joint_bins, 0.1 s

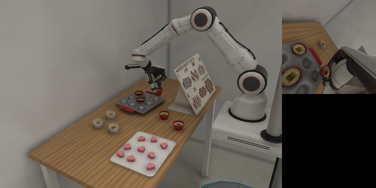R joints -2 37 89 -67 88 73, 615 -125 969, -30 -4 -95, 9 -100 2, 32, tips 21 29 177, 22 102 178, 9 63 94, -14 59 84, -31 57 76. Torso joints 581. Base. Camera -13 1084 1558, 48 -77 -42, -86 -51 -4

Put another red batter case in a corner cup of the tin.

127 128 128 128 129 129 32 128 128 128 128 128 128 128 128 128 128 128 128 128 128 128 128 128 128 128
